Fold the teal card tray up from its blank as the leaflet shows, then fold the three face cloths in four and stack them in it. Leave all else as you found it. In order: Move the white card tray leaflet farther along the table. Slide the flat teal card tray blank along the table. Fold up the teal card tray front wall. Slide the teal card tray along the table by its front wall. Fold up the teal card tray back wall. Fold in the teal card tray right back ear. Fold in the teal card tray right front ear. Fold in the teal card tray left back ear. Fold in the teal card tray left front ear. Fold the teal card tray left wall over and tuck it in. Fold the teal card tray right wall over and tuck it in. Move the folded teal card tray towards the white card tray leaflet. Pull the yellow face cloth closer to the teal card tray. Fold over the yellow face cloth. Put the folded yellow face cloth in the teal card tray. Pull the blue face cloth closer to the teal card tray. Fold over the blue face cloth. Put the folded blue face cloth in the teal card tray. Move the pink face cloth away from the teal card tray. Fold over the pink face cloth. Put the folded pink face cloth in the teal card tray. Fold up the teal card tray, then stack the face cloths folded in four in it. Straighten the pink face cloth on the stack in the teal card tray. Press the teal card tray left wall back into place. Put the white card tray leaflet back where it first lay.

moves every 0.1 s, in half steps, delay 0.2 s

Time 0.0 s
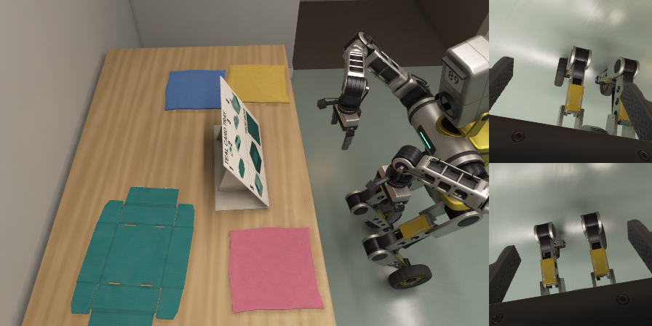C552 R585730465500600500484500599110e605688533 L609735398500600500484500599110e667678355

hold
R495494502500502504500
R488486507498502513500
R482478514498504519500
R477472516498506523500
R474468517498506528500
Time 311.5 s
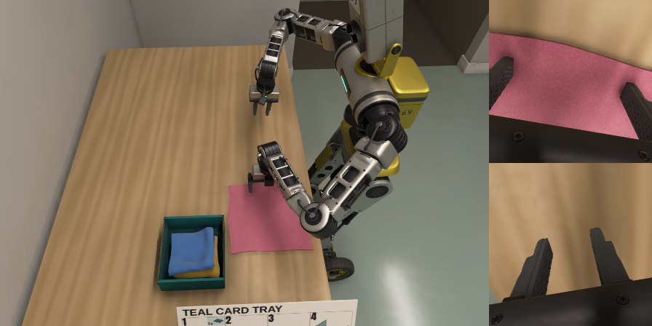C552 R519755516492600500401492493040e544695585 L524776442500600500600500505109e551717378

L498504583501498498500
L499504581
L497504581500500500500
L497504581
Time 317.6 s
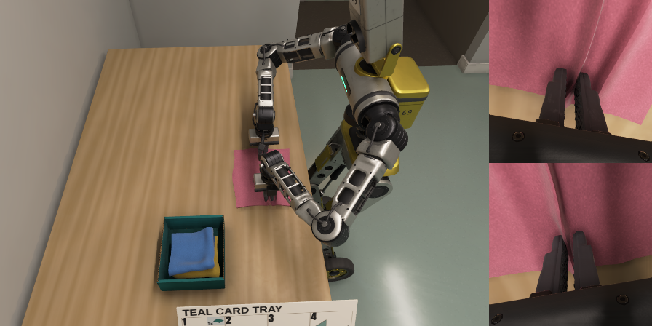C552 R521775479499600499400499491008e527711551 L525776428500600500600500509010e562715366

R501506503503500499497
hold
R501508503 L501508498500500500496
hold
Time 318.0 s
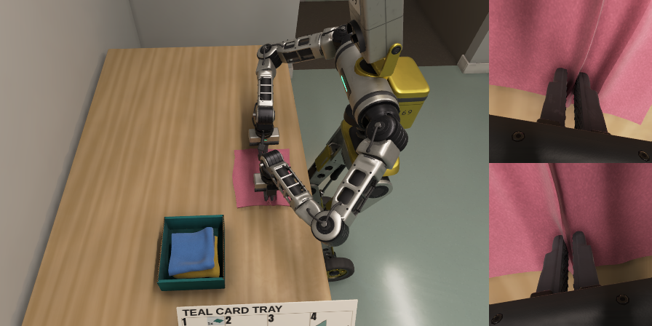C552 R521775479499600500400499491007e527711550 L525776428500600500600500509009e561715366

R501506503
hold
L501506498501500498497
L501506498501500498497
L499508497498500499497
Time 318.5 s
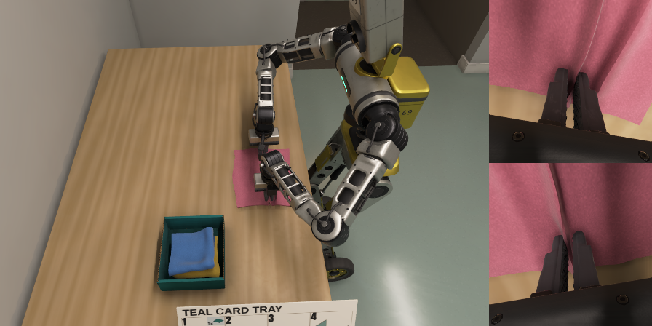C552 R521775479499600500400499491007e527711550 L525776428500600500600500509007e561715366

hold
L500506496500498500497
hold
hold
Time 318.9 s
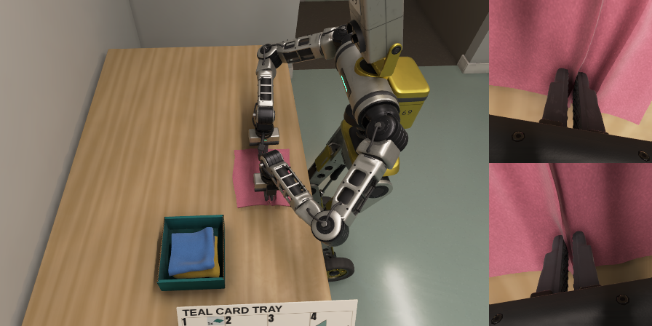C552 R521775479499600500400499491007e527711550 L525776428500600500600500509006e561715366

R501498503 L500498496498500499500
R501488503 L500488496
R499474502 L500476496
R499462502 L500464496
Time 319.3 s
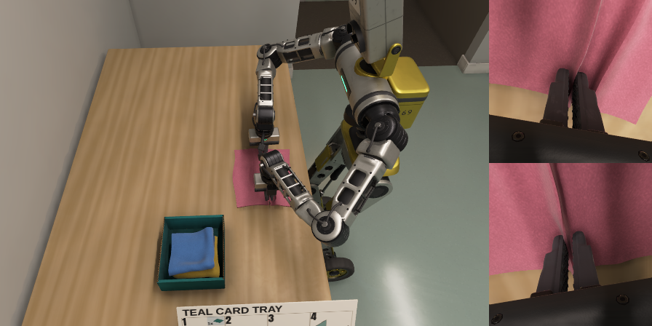C552 R521774479500600500400500491007e527710551 L525774428501600500600499509006e561714366

R499456502 L501456498
R499454502 L501452498
R501452503 L499450497
R502450501 L501450498
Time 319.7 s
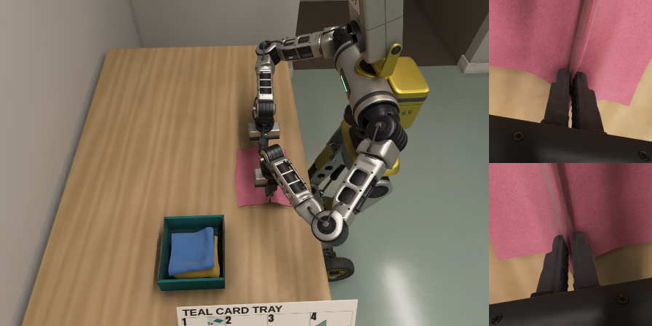C552 R521765479500600500400500491007e525707551 L525765428500600500600500510005e560711365

R502450501501500498500 L503450499
R504452502 L504452497
R506452501 L507452499
R511454501 L510452498
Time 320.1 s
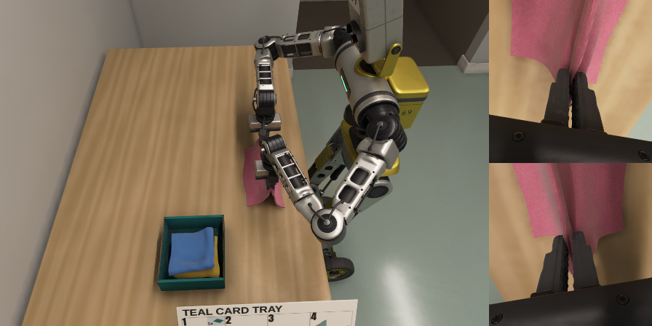C552 R521754479500600500400500491007e524702551 L526754428500600500600500510005e559707364

R515460501 L513458500
R515468501 L516468499
R513478502 L513478500
R511486501 L510486498
